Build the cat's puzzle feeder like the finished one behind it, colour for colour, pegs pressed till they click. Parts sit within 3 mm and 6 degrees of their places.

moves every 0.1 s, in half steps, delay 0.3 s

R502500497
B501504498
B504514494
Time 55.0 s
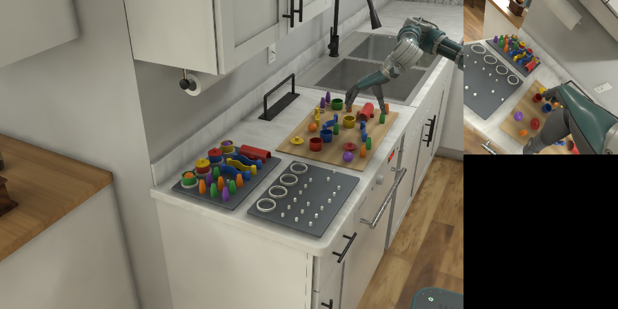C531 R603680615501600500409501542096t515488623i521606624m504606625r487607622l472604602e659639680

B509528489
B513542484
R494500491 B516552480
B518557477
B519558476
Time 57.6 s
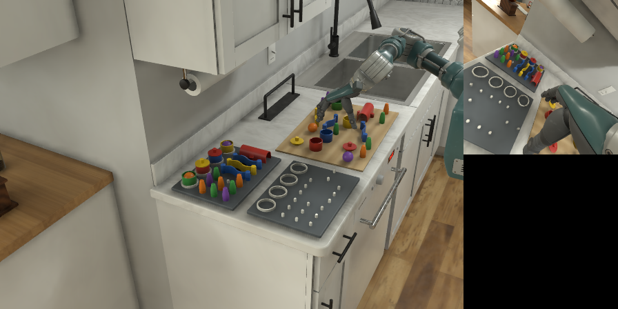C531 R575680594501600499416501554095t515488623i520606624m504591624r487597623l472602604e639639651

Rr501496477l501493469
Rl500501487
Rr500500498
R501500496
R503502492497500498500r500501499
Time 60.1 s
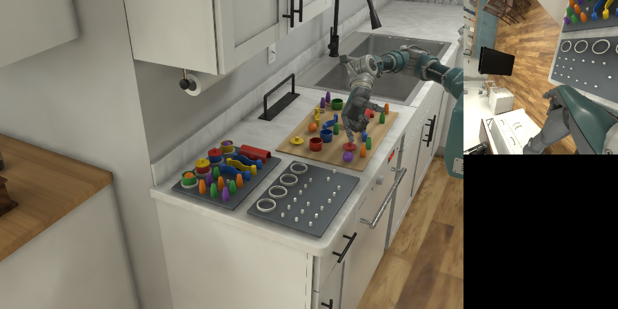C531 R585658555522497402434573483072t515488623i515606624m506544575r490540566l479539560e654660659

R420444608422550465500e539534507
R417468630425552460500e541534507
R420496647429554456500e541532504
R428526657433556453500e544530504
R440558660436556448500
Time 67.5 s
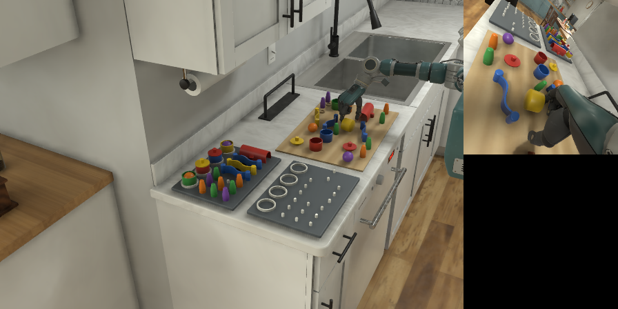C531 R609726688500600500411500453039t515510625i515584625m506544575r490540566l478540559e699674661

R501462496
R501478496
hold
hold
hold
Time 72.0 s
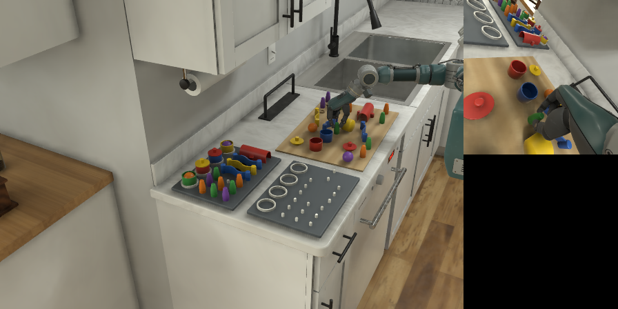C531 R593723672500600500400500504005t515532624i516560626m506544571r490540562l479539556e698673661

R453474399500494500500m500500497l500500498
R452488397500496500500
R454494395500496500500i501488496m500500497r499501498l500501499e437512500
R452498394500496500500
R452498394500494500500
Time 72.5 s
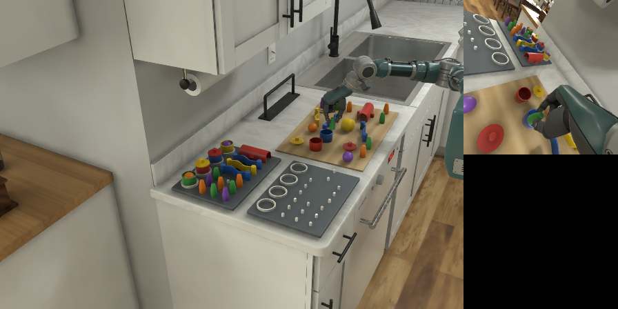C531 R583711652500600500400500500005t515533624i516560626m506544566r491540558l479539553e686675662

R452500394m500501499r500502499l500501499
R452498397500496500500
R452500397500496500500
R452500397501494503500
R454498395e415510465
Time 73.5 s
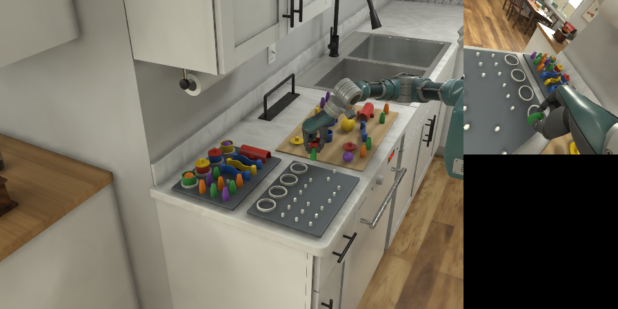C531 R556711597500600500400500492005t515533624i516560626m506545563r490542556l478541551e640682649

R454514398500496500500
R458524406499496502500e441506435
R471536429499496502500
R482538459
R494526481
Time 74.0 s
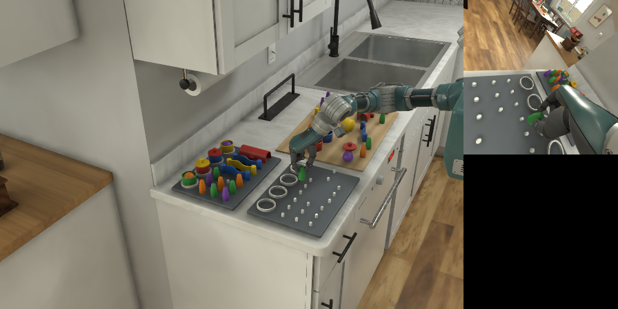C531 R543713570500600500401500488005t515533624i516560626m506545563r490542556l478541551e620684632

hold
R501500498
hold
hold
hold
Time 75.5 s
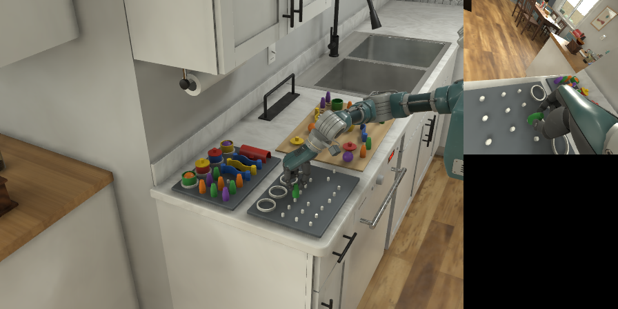C531 R540719563500600500401500487005t515533624i516560626m506545563r490542556l478541551e618686628

R499516497
R501510498
hold
R501504498
hold
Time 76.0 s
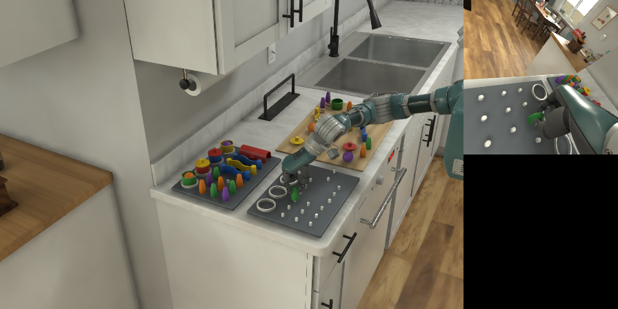C531 R539722563500600500401499487005t515533624i516560626m506545563r490542556l478541551e618688627

hold
R502512497t501513496i502487495r500501500l500501500
R502522497t501514496i502485495
R501528498
R500530500t502514496
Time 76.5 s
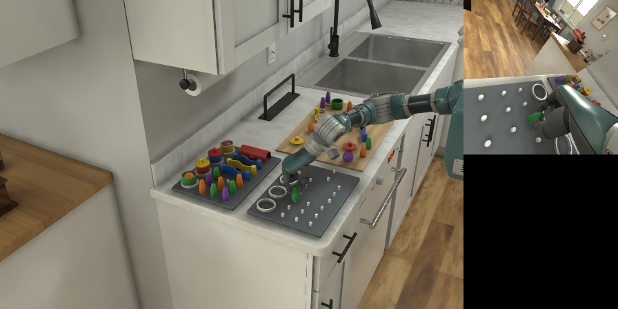C531 R539723563499600499401499486005t515533624i516560625m506545563r490543556l478542551e618688627

hold
Rt501515496
R501512498
R501506498
R501504498501500498500
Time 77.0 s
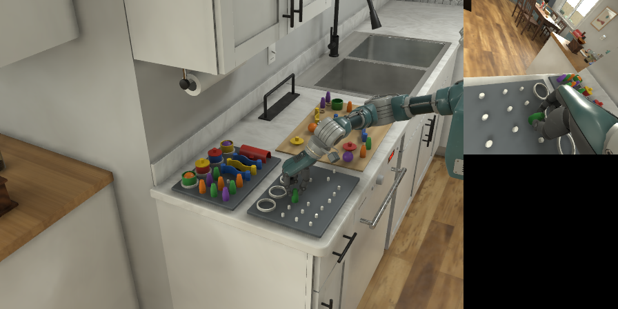C531 R539725563499600499401499486006t515532624i516560625m506545563r490543556l478542551e619689627

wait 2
Rt501508498i501493498
R500504500t500499500i500499500
R500502500i500501500
Rt500499500i500501500
R503500499t500498500i500502500
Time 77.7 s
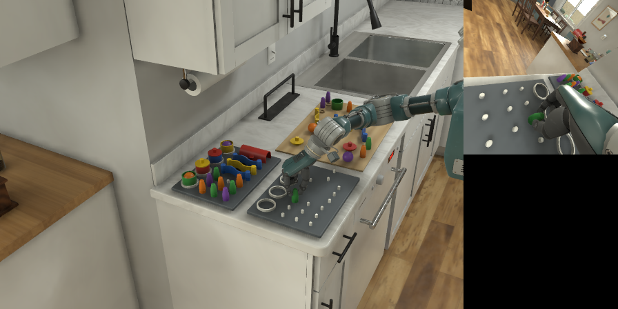C531 R539725563500600500401500486007t515531625i515560626m506545563r490543556l478542551e619689627

R503494499t500498500i500503500
R504472501t500492499i500509499m500498503r500498503l501498502
R507448507500498500500t500488499i499514499m500499504r500497504l500499503
R521436534497492498500t500485500i499517500m500499507r500498507l501498505
R533440564493488495500t500487500i500514500m500499507l500499504e538470561
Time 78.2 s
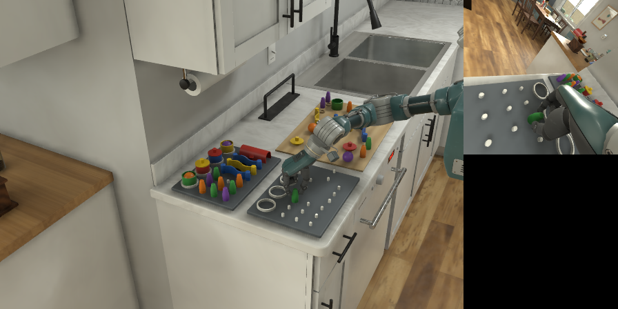C531 R539723563500600500401500486014t515526625i516565625m506545564r490542557l478542552e619688627

R546462588491486496500m500500506r500500504e563480575
R552486597491484496500i500503500m500500504l500500502
R555498599492484494500r500500502
R554500598492484494500l500500502
R551500599492484497500
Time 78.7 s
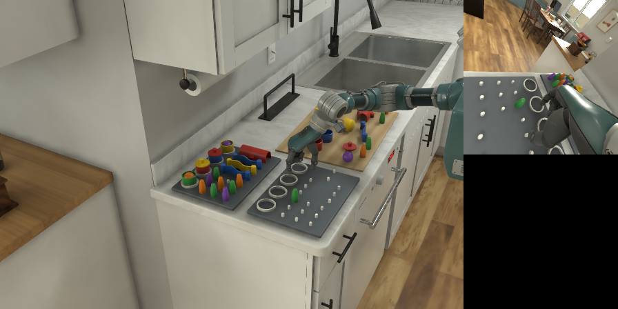C531 R548711581503600494403501476039t515510624i515584625m506543573r490540564l478540557e631683643

R551502599493484495500l501500501
R553500600492484494500l501499501
R553500600492484494500
R553500600492484494500
R552500597492484494500e558488518
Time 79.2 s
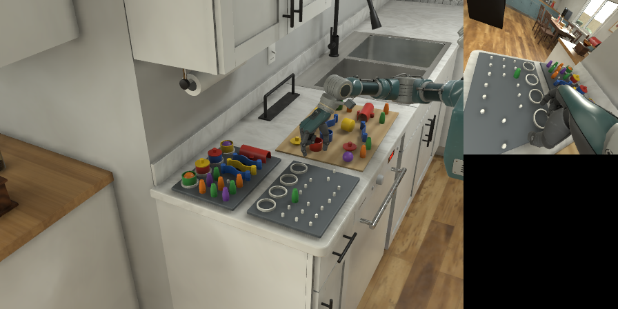C531 R563711608508599487408503462040t515509624i515584625m506543574r490540566l479539559e654683655

R552502597492484494500e551488514
R551500599493484495500e542492510
R553500600493484495500e533490508
R554500598492484494500
R553500600492484494500
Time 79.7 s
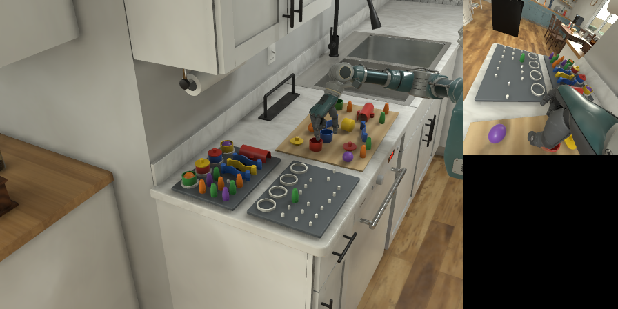C531 R577711635514597481414503449040t515509624i515584625m506543574r490540566l479539560e669680660

R551500599492484494500
R552500597493484495500
R552500597493484495500
R551508596493484495500
R546520588493486495500
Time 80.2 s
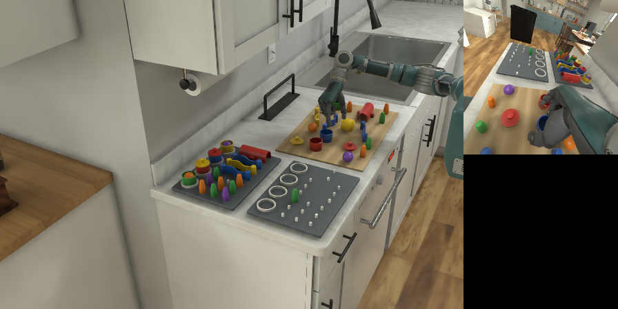C531 R592711662521595475423501437040t515509624i515584625m506543574r490540566l479539560e672678661

R534534560496488495500
R518542530498492496500
R507530507
hold
hold
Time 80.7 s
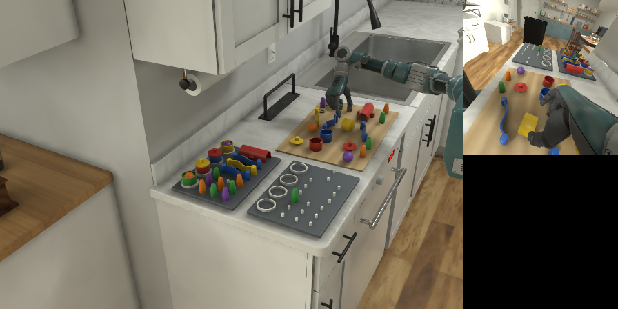C531 R602718682527592472430498429040t515509624i515584625m506543574r490540566l479539560e663676660

R502498497
hold
hold
hold
hold
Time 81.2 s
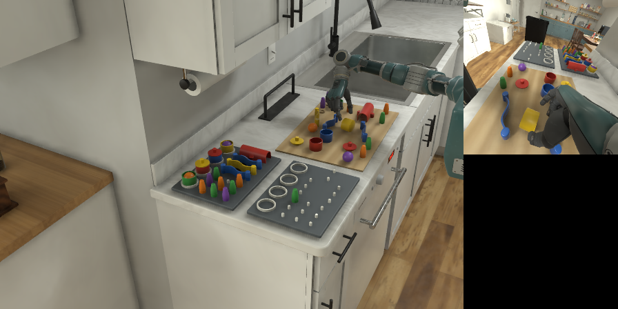C531 R602719682527592472430499428040t515509624i515584625m506543574r490540566l479539560e662676660

hold
R499498494
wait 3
R506514492
R510532490
R512540486e512512501
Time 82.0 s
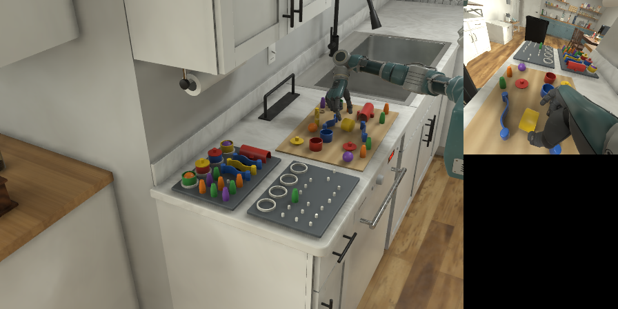C531 R602719682527592472430499428040t515509624i515584625m506543574r490540566l479539560e662676660

R511534488
R508520491
R503506492
hold
hold
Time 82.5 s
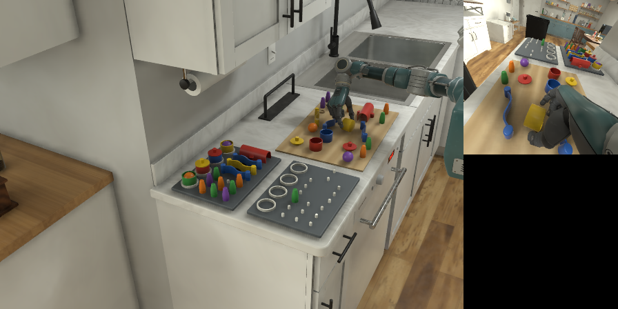C531 R604727680528592472430499428040t515509624i515584625m506543574r490540566l479539560e666680660

hold
Rt500506500i500494500
Rt500512500i500488500
Rt500503500i500497500
Rt500507499i501494499m500500498r500500498l500501498
Rt500510499i501490499m500500497r500500497l501500497
Rt501510499i501490499m500500497r500500497l501500497
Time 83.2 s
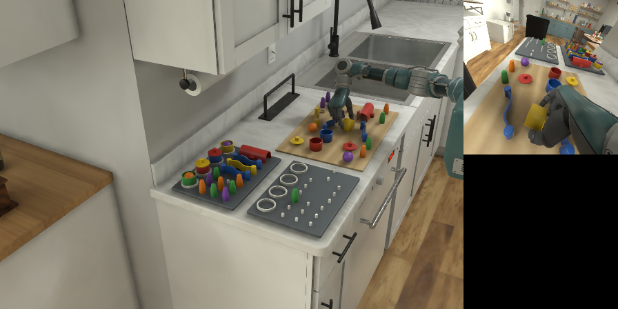C531 R604727680527592472430499428030t515516624i515577625m506543574r490540566l479539560e666680660

R501492496504500501500t501512499i501489499m500500497r500500497l501500497
R502482494509502504500i501488498m500500497r500500497
R503478492516506511500m500500497r500500497l500500498
R504484491525510517500m500500497r500500497l500500498
R504490491531512519500
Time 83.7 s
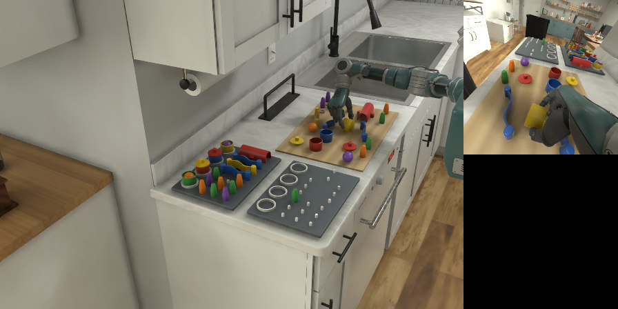C531 R604727680527593474430500428028t515517624i515576625m506543570r490540562l479539556e668679660

R502492489531512519500t501512498m500500497r500501498l500501498
R502492489531512519500
R502492489531510519500
R502494489531510519500m500501498r499501499l500501499
R501496488531512519500
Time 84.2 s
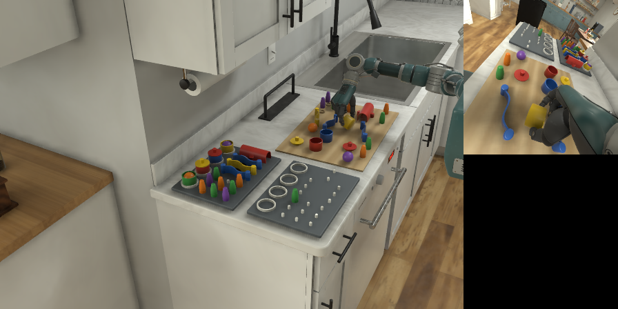C531 R604724679511599496423506436028t515517624i515576625m506544565r491540558l479540553e688678661

R501496488531512519500
R501496488531510519500m500501499r500501499l500501499
R501498488531510519500
R499500487531512519500
R499502487531512519500
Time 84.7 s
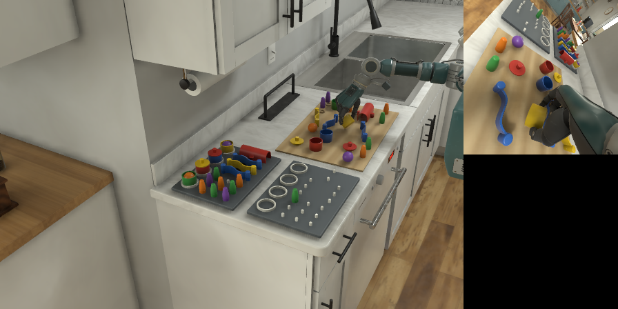C531 R604723678496597525416510447028t515517624i515576625m506545563r490541557l478541552e704673660

R499502487531510519500
R501502488531510519500
R501502488531512519500
R498504489531512519500
R498504489532510520500
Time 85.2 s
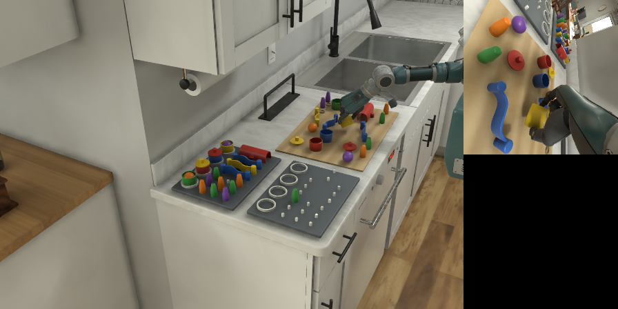C531 R603723677484584552410508458029t515517624i515576625m506545562r490542556l478542551e713669657

R498504489534510518500
R497504491534512518500
R497502493526510515500
hold
hold
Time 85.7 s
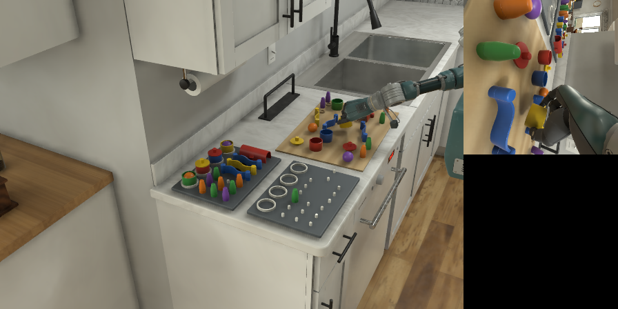C531 R602723675478562575405503469029t515517624i515576625m506545562r490542556l478542551e715673656

hold
R499498497
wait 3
R499500497
R499504497
R502508497
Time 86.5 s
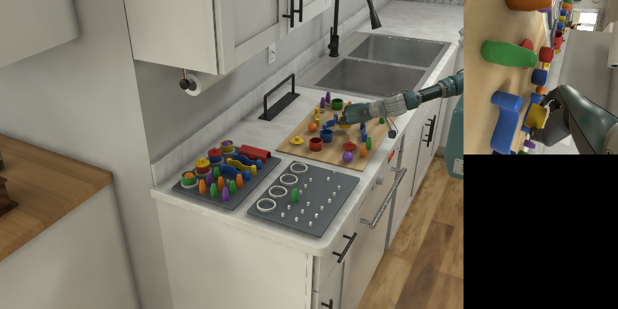C531 R602723675477555581404501472029t515517624i515576625m506545562r490542556l478542551e714675655

R502510497
R501510498
R499510497
R499508497
R501508496
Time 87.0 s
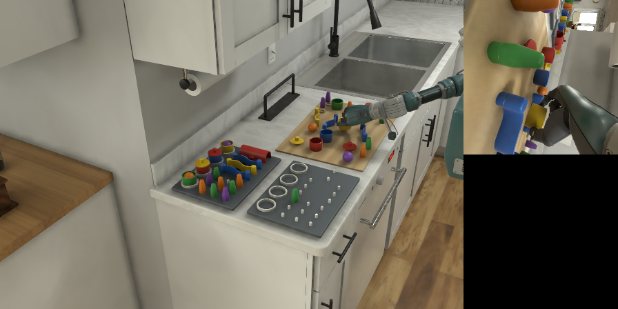C531 R602726675477555581404501472029t515517624i515576625m506545562r490542556l478542551e714676655

R502508497
R501508498
R499506497
hold
hold
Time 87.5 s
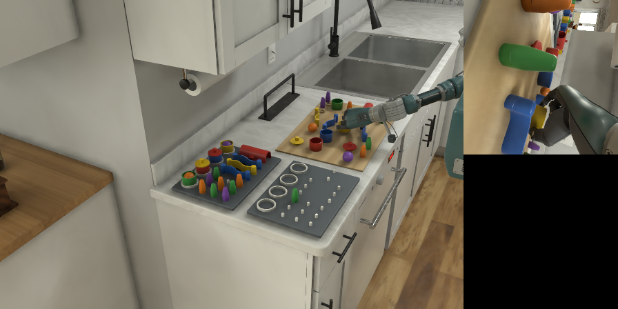C531 R602728675477555581404501472029t515517624i515576625m506545562r490542556l478542551e714677655

hold
R501500498t500506499i500494499
Rt499500500i500499500
Rt500499500i500501500
R499500497t500499500i500502500
Rt500498500i500502500
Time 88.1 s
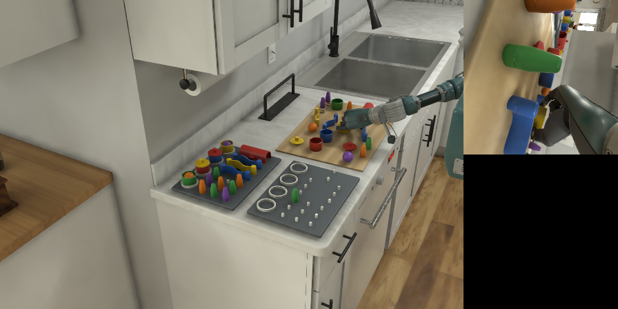C531 R602729675477555581404501472030t515516624i514576625m506545562r490542556l478542551e714678655

Rt500497500i500503500
Rt500493500i500507500m500499504r500500503l500499503
Rm500498507r500499504
Rm500498507r500497504l501498506
Rt500499500m500500506r500499505l500499503
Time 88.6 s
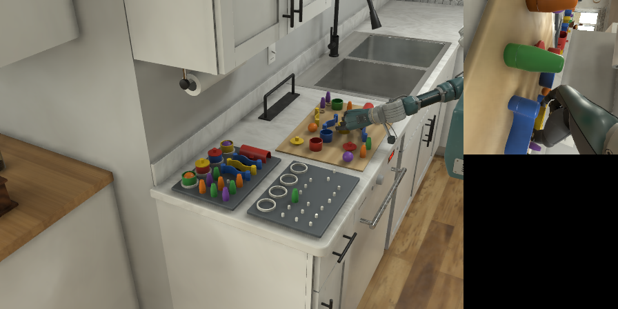C531 R602729675477555581404501472035t515513624i515580625m506545563r490542556l478542551e714678655

R502488489m500500505r500500504l500500503
R507470476r500501503l500500502
R509452470497500501500r500500502
R509438477494500498500r500500502
R502444489486500495500l501500501
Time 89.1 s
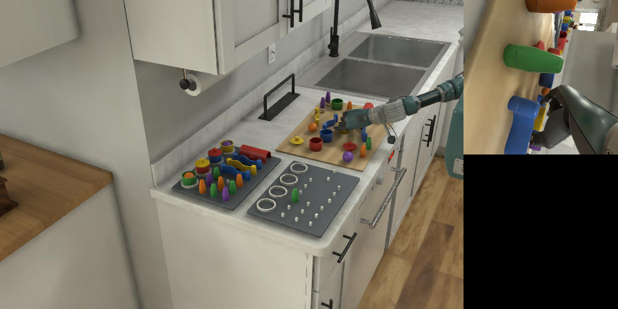C531 R602728674477555581404501472041t515508624i514585625m506543573r490540564l478540557e714677655

R499468502476500493500r500500501
R497488508467500492500l500499501
R498492511465500491500l500499501
R497492508465500491500
R497494508464500489500
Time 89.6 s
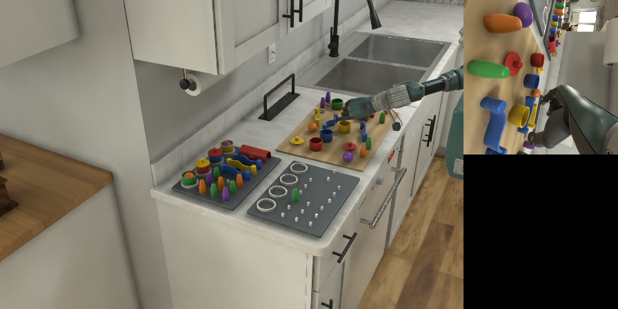C531 R603717671480566572404500472041t515508624i514585625m506543574r490540566l479540559e716669656

R497496508464500489500
R497496508465500491500
R497496508465500491500
R497498508464502489500
R497498508464502489500
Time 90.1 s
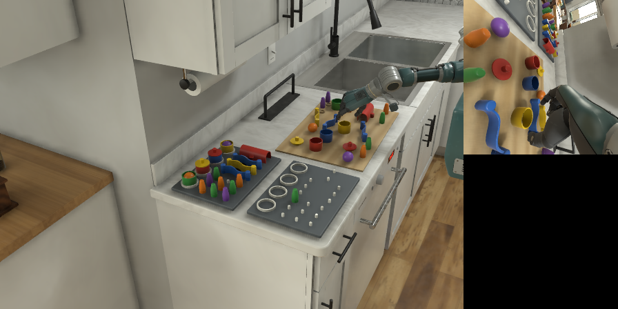C531 R603716673487587547404500472041t515508624i514585625m506543574r490540566l479539560e713669657

R496498509465500491500e473508508
R498498511465500491500
R499500509465500491500
R499500504473500493500
R499498502488500496500
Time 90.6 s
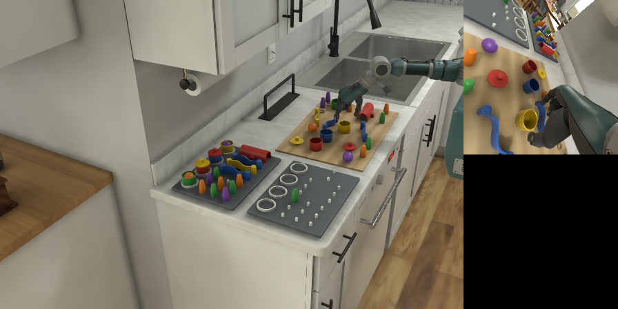C531 R602717675496599516404500473041t515508624i514585625m506543574r490540566l479539560e705672659

R499498497497500498500
hold
hold
hold
hold
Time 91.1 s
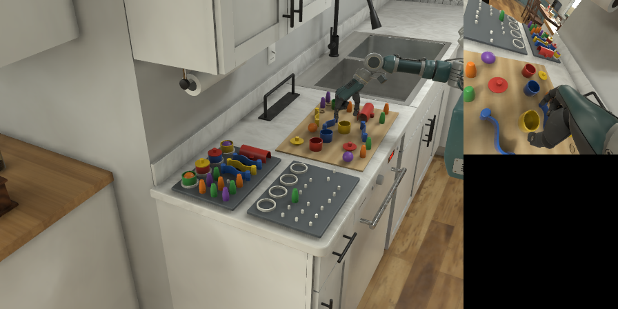C531 R602717676500600500404500473041t515508624i514585625m506543574r490540566l479539560e701674660

R502524501t500502500i500498500
R499550504t501504500i501495500r500500499l500500499
R499556504t500501500i500499500r499500500l501500500
R500542500i500501500r500500501
R501522496r500500501
R501506496
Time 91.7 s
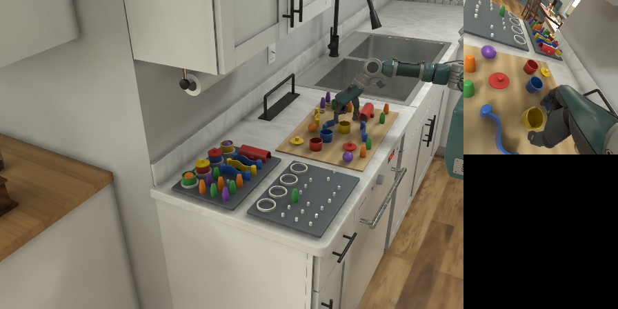C531 R602725677500600500404500473037t515511624i515582625m506543574r490540566l479539559e701676660

hold
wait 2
Rt500505500i500494500
Rt500511500i500488500
Rt500503500i500496500
Rt501504500i501496500m500500499r500500499l500500499
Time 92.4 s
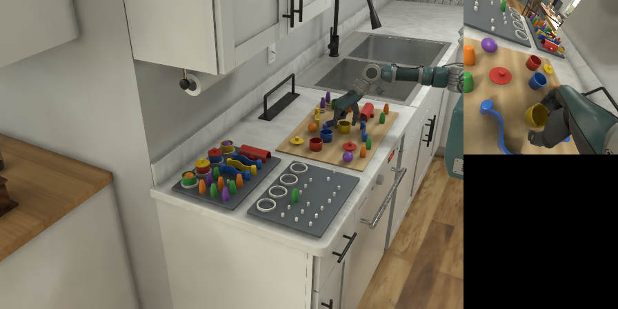C531 R602728677500600500404500473037t515510624i515582625m506543574r490540567l479539560e701677659

Rt501508499i501493499m500500497r500500497l500500498
Rt501511499i501490499l500500497
R499484497m500500497r500500497
R499460494t500512498i501488498m500500497r500500497l501501497
R486444478i501487498m500500497r500500497
R465444449t500512498m500500497r500500497l501501498
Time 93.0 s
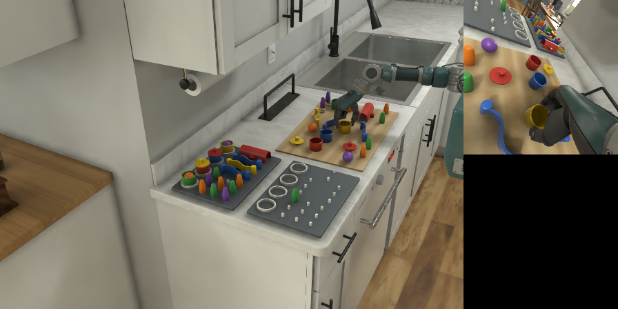C531 R602728677500600500404500473028t515517624i515576625m506543571r490540564l479539557e701677659

R443458424m500500497r500500497l500500498
R434478413
R431494411m500500497r500501497l500500498
R432498409e438518501
R432498409
